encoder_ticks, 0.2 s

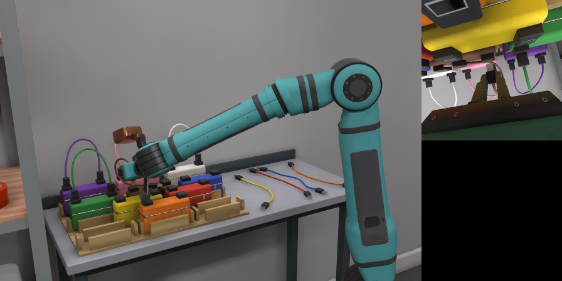R joints -39 3 113 -74 51 102, 708 307 147, 83 -29 -47, 32 95 0, 19. Base. Camera -441 1145 645, 67 -69 -27, -72 -69 -3
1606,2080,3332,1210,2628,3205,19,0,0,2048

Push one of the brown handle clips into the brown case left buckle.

1607,2085,3336,1204,2625,3214,0,0,0,2048
